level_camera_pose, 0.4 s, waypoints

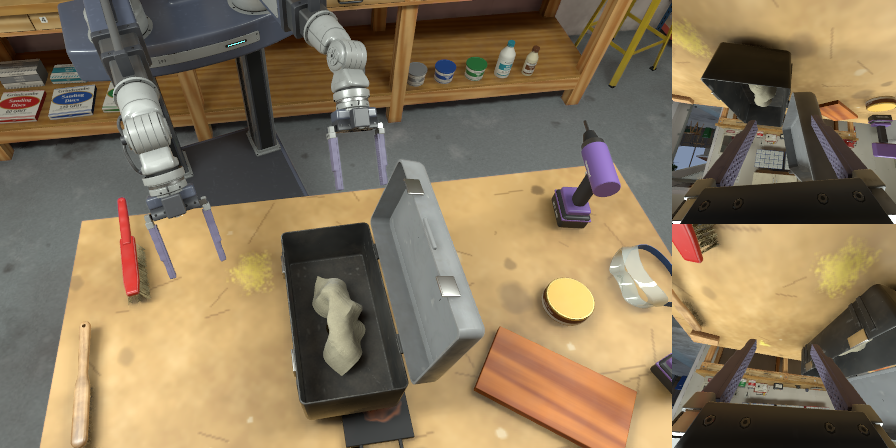R -249 770 452, 26 77 -59, 92 0 40, 80. L 52 734 612, 12 61 -78, 95 16 28, 80. Camera 921, 0 82 57, 100 0 0
R438692363526577441592500540080 L513683403512561422595516528080

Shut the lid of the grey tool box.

L529674399516546413594519527080
